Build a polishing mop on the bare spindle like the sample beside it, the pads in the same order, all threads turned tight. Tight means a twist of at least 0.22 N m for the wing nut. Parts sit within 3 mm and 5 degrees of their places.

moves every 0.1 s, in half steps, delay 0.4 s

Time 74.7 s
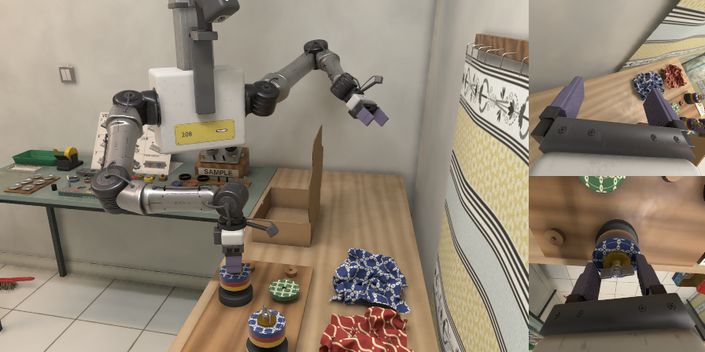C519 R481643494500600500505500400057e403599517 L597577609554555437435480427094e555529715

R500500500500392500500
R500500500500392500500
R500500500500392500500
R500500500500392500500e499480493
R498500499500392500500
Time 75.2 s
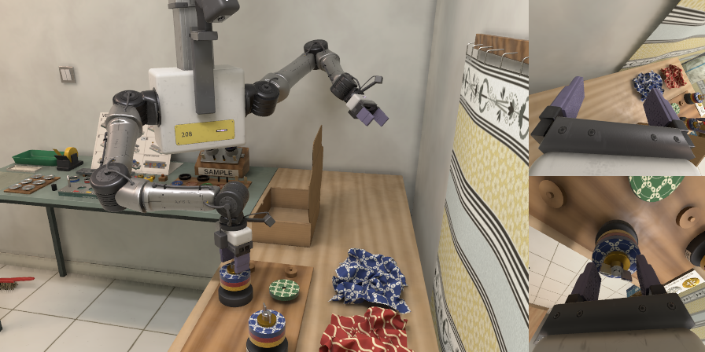C519 R482643494500600500567500426057e403596515 L597577609554555437435480427094e556529715

R499498497500392500500
R500500500500394500500
R502500501500392500500
R500500500500392500500e503482495
R500500500499392502500
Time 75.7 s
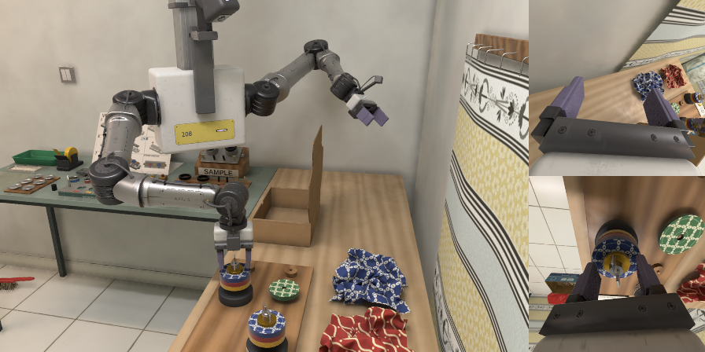C519 R482643494500600500599500516057e402591514 L597577609554555436435480427094e556529715

R500500500499392502500
R502500501500400500500
R500500500502436501500
hold
R500500500500496500500
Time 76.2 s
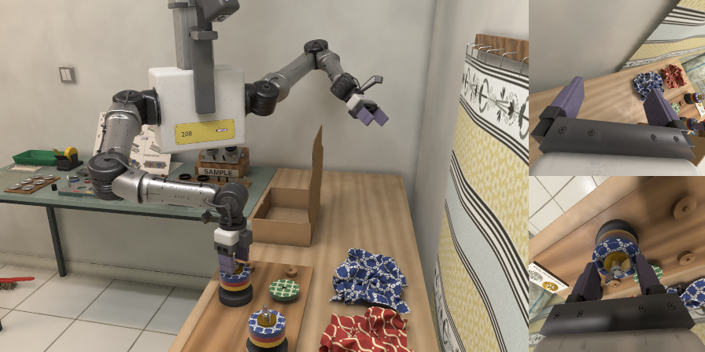C519 R481643494500600499542501591057e402587513 L597577609554555437435480427094e556529715

R500500500500500500484
hold
hold
hold
R500500500
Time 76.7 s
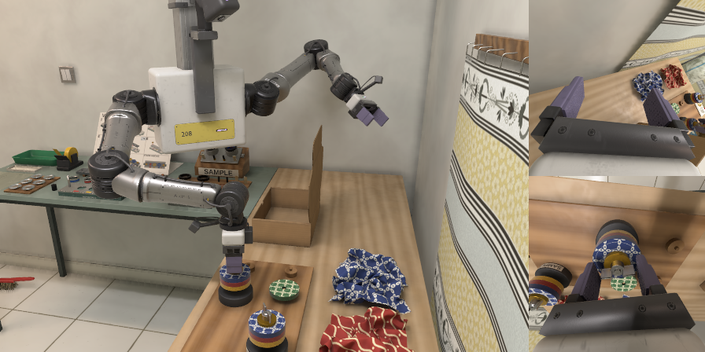C519 R482643494499600500496500600057e403586513 L597577609554555437435480427094e556529715

hold
R500500500498508499492
R500500500498544499500e498498499
R500500500498582499500
R500500500498602499500
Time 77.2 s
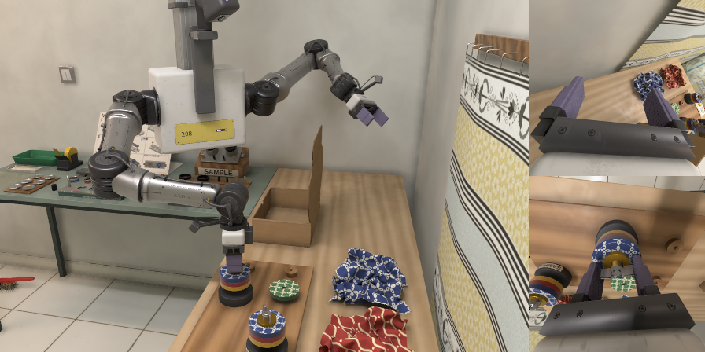C519 R482643494499600500495500600047e403586513 L597577609554555437435480427094e556529715

R500500500498608499500
R500500500498608499500e499510502
R500500500498608499500
R500500500498608499500
R500500500500608500500
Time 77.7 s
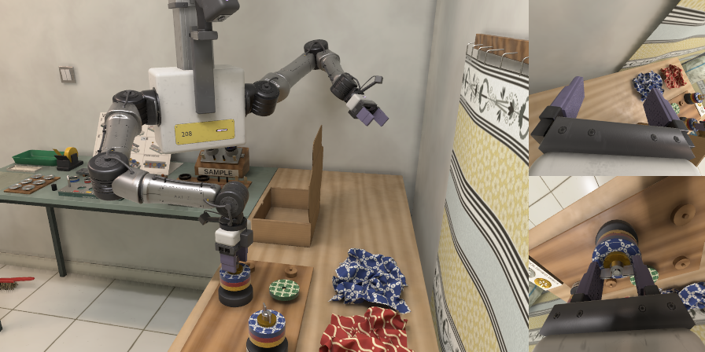C519 R482643494500600500552500585047e403588513 L597577609554555437435480427094e556529715

R500500500500608500500e500512504
R500500500500608500500
R502500501500608500500
R502500501500608500500
R502500501500608500500e502514505
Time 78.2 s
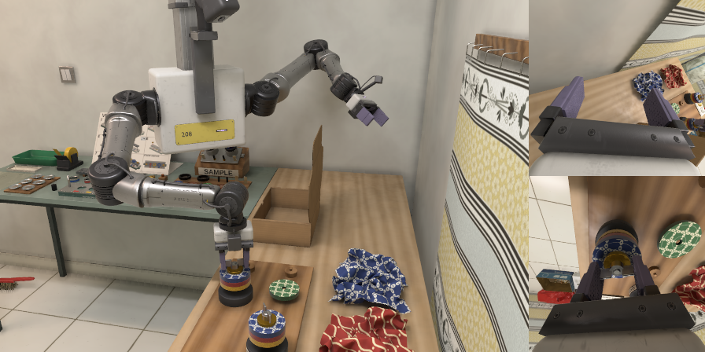C519 R481643494500600500599500514047e402592514 L597577609554555437435480427094e555529715

R502500501500608500500
R502500501500608500500
R502500501500600500510
R503500499500564500500
hold
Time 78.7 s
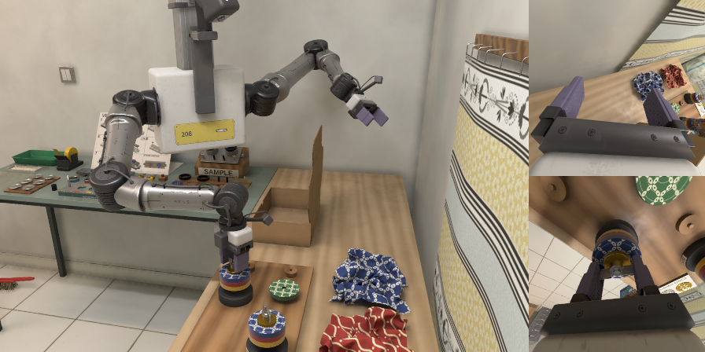C519 R481643494500600500559500419047e402596515 L596577609554555437435480427094e556529715

hold
hold
hold
hold
hold
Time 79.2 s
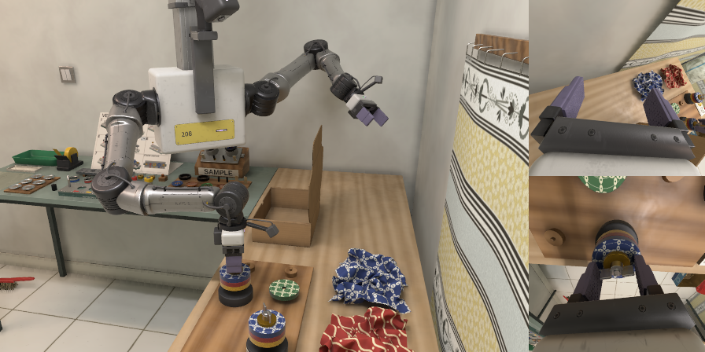C519 R482643494500600500505500400057e403600517 L597577609554555437435480427094e556529715

R500498500500458500500e498488495
R500498500500414500500
R498498499500392500500
R498498499499392502500e498476490
R500496500500392500500
